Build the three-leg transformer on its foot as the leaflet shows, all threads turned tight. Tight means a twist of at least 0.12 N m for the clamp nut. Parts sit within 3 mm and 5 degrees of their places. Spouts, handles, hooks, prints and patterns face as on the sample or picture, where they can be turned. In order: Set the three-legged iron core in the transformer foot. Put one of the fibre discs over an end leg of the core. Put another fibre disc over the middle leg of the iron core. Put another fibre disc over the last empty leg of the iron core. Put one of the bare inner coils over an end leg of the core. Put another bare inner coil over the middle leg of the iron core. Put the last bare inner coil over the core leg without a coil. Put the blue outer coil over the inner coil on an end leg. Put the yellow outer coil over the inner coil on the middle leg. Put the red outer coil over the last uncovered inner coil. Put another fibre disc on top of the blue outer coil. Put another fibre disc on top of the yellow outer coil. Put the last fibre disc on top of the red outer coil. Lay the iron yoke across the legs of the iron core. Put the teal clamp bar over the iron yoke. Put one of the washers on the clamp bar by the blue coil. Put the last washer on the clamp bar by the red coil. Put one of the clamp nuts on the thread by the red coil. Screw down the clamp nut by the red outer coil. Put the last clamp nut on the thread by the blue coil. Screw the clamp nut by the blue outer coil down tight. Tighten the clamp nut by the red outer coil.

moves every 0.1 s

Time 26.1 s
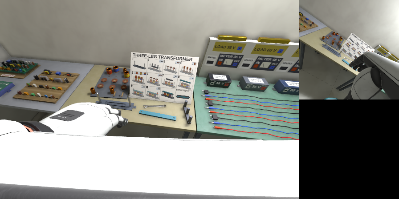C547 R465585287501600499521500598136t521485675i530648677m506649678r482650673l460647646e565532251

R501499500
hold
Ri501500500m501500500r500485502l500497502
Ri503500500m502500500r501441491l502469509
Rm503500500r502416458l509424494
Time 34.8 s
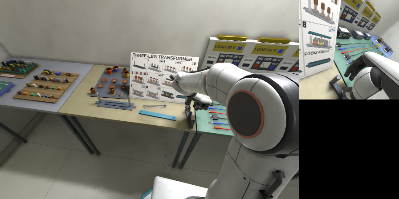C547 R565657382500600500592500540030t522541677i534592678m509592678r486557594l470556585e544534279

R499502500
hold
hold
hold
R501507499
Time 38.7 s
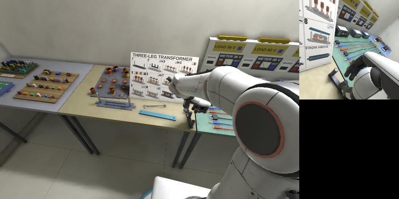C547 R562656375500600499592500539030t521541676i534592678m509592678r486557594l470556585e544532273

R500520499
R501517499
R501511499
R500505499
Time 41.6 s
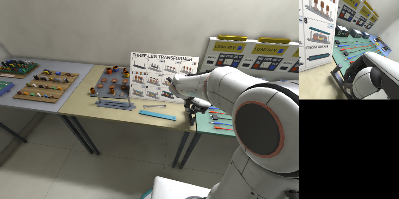C547 R562653374500600499592500539006t522553676i534581678m509579678r486559580l469559573e544532273

R500452499t503532486i496482493
R500453499r500502499
R501454499
R501459500
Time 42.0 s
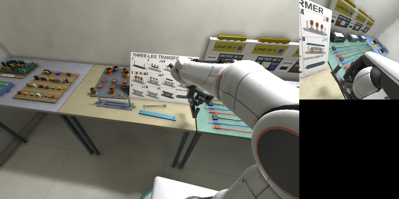C547 R562634374500600499592500539005t522554675i534582678m507578677r486561580l469560572e545530263

R501468500
R500481499
hold
hold
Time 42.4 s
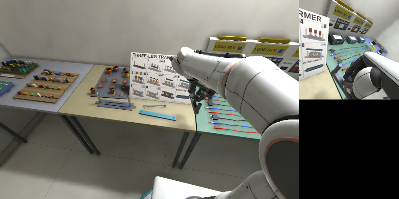C547 R562628374500600499592500539005t522554675i534582678m507578677r486561580l469560572e545530260

Rt501530487i496480492
hold
R501497499 B500501500
B500506498
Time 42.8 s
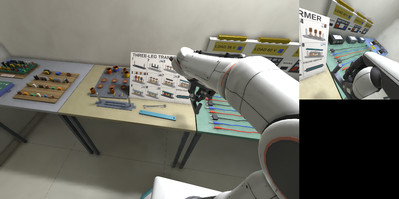C547 R562628374500600499592500539004t522554675i535581678m507577677r486561580l469560572e545530260

B499512496
B499519495
B499526493
B499532491
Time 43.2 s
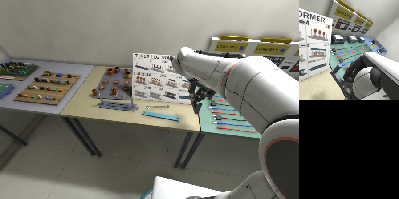C547 R562628375500600499592501539004t522554675i535581678m507577677r486561580l469560572e546530260

B499537489
B499542488
B498547487
B498553485
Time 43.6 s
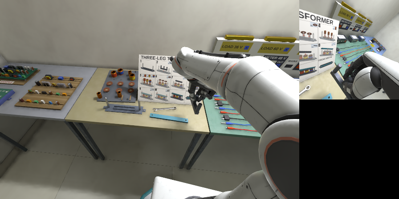C547 R562628374500600499592501539004t522554675i535581678m507577677r486561580l469560572e548530260

B498557484
B499560483
B499564482
B498567481
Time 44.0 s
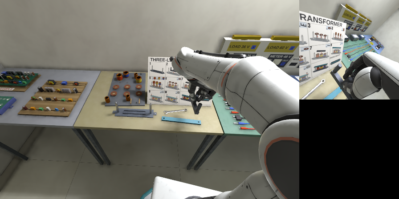C547 R562628374500600499592501539004t522554675i535581678m507577677r486561580l469560572e548530259

B498570480
B498572479
B498573479
B498574479
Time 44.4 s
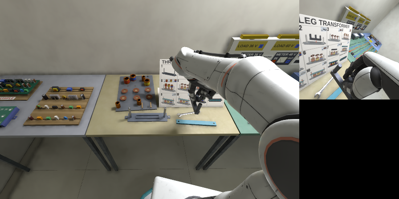C547 R562628374500600499592500539004t522554675i535581678m507577677r486561580l469560572e549530259

Rt500530487i495480491 B498573479
B498572479
B498572479
B498570480
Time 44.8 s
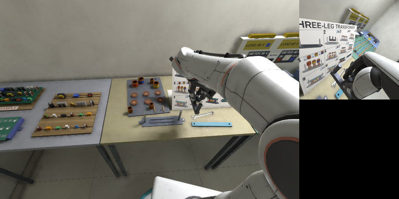C547 R562628374500600499592500539004t522554675i535581678m507577677r486561580l469560572e549530259

B498568481
B499564482
B499562482
B498558484
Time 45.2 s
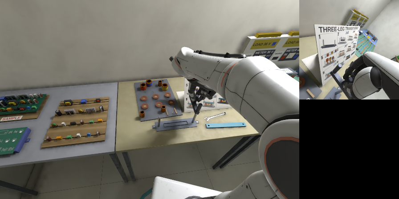C547 R562628374500600499592500539004t522554675i535581678m507577677r486561580l469560572e548530259

B498553485
B498549486
B499544487
B499539489
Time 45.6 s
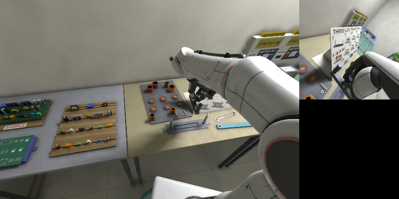C547 R562628374500600499592500539004t522554675i535581678m507577677r486561580l469560572e548530260

B499532491
B499526493
B499521494
B499515496
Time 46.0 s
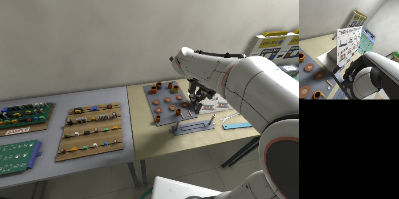C547 R562628374500600499592500539004t522554675i535581678m507577677r486561580l469560572e546530260

B499508498
hold
Rt500529488i494480491
hold
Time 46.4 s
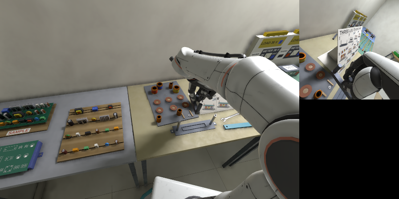C547 R562628374500600499592500539004t521554675i534581678m507577677r486561580l469560572e545530260

hold
R500491499500493500500
R502484499500486500500
R505482497501483500500
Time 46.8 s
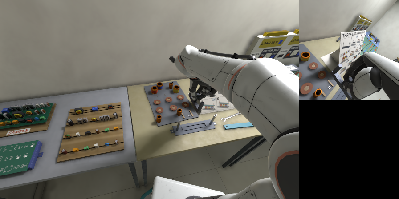C547 R562624375500600499586501551004t521554675i533581678m507577677r486561580l469560572e546530256

R508486496501482500500
R510494494500481500500
R511502491500481500500
R509507490501482500500
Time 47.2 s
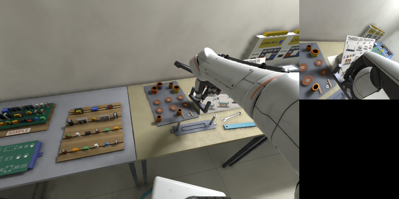C547 R566624372500600498568501573004t521554675i533581678m507577677r486561580l469560572e546530247

R508509489501482500500
R506510489501482500500
R504511489501482501500
R502512489500482501500
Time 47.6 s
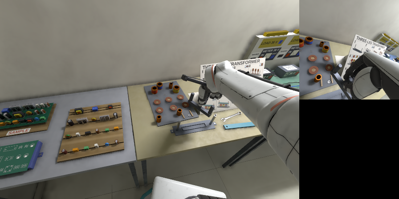C547 R568630368500600499545501589004t521554675i533581678m507577677r486561580l469560572e545530241

R502512490500482500500
R501511491501482500500
R501511491501483500500
R501510491500484500500
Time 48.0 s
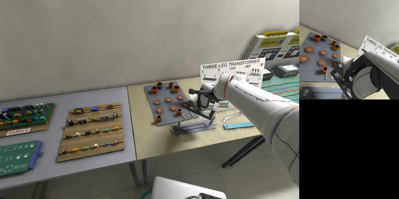C547 R568636364500600499519501598004t521554675i533581678m507577677r486561580l469560572e543531239

R500511492500484501500
R500511493500484501500
R500512493500483501500
R499513493500482501500
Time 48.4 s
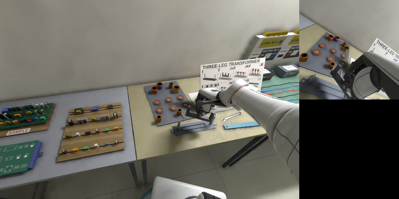C547 R568642361500600499494501600004t521554675i533581678m507577677r486561580l469560572e543530242

R499514494500482501500t499529488i496478491
R499514495500482500500
R499514496500481500500
R499515496500481501500
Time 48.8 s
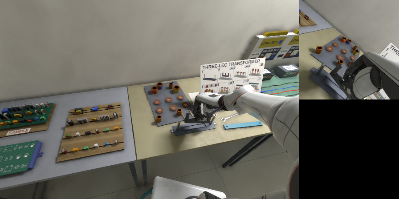C547 R567649360500600499467501594004t520553675i534580678m507577677r486561580l469560572e545530250

R500515497500482501500
R500514498500483501500
R499513498500483500500
R500509499500487500500
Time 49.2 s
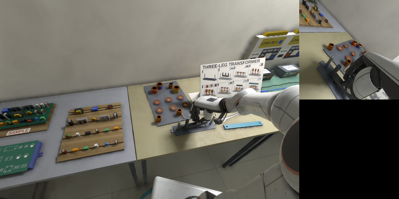C547 R567656359500600500444500583004t520553675i534580678m507577677r486561580l469560572e550530260

R500504499
hold
hold
hold
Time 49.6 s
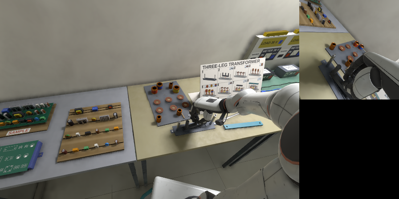C547 R567656359500600500442500581004t520553675i534580678m507578677r486561580l469560572e552530262

R500498499501502501500
R500500498502505502500
R500501498502507502500
R500502498502508501500
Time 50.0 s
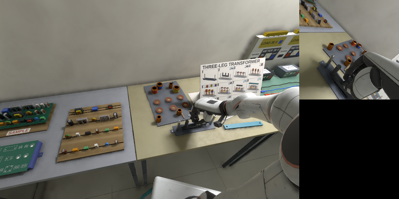C547 R567657359497600502448497586004t520553675i534580678m507578677r486561580l469560572e551530261

R500502498502506501500
R500502498t501529489m501485492
R500503499
R500503500
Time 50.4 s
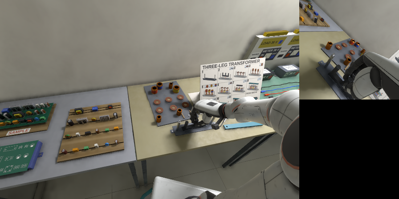C547 R567659359497600503452495587005t520553676i535580678m509578677r486561580l469560572e551530261

R500503500
R500505499t501530487i494479490m499486492
R500497499
hold
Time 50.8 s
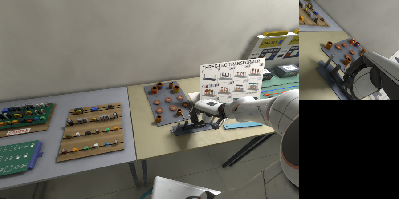C547 R567659359497600503451496587005t520553675i534580677m509578677r486561580l469560572e551530261

hold
R500498499t502529488i495479491
hold
hold
hold
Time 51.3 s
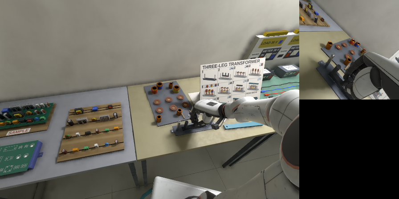C547 R567659359497600503451496587005t520553675i534580677m509578677r486561580l469560572e551530261

R501498501
R501499502
R501501501
R500502500
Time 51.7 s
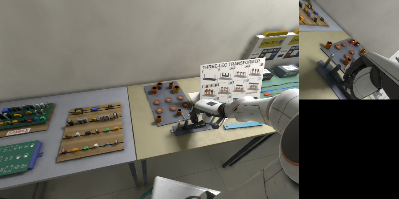C547 R567660359497600503452496587005t520553675i534580677m509578677r486561580l469560572e552530262

R500503500
R500501499
R500497499t503529488i495478490
hold
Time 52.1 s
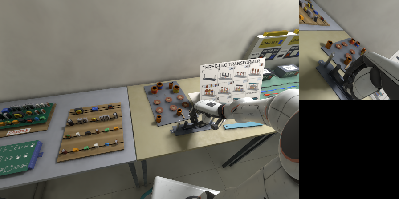C547 R567661360497600503452496587005t521553675i535580677m509578677r486561580l469560572e552531263

hold
hold
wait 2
Rt502528489
R500500500t501514496i496490496m499493497
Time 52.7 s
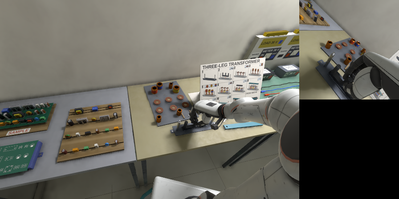C547 R567661360497600503452496587005t521553676i536580677m509578677r486561580l469560572e552531263

Rt500499500i500501500m500501500
hold
Rt500499500i500501500m501502500
R500500499t500499500i500501500m500503500
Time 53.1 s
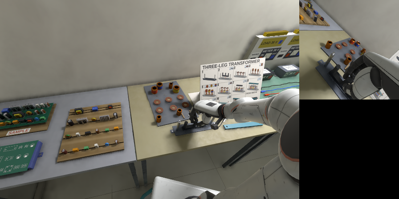C547 R567661360497600503452495587010t521550676i536582678m509579677r486561580l469560572e552531263

Rt500498499i500503499m500504500
Rt500492500i500509500m500512501r500497504l500499502
Rt500490500i498510500r500497509l501497507
Rt500494501i498506501m500507501r500497509l501498505
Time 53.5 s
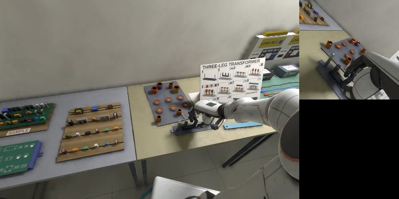C547 R567661360497600503452495587028t521541676i535591678m509591678r486557586l469557577e552531263

Rt500499500r500499504l501498508
Rr500500503l501499506
Rt500501500r500500503
Rr500501504
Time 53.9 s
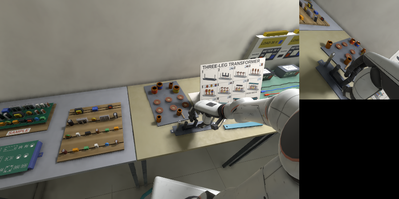C547 R567661360497600503452495587028t521542676i534591678m509591678r486557591l470556583e552531263

Rr500500503l500500501
Rt500499500i500501500m500501500r500500503
R500492499t500493500i500506500m500507500
R500482499t500488500i500512500m500512500
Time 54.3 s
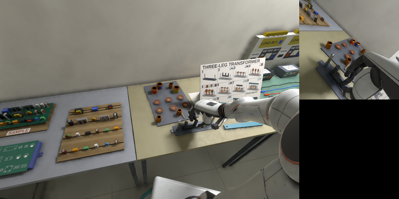C547 R567659359497600503451495587036t521538676i534595678m509595678r486557594l469556584e552530262

R498474504t500489500
R494473510500499500500
R486478521499498500500
R478487533499497499500
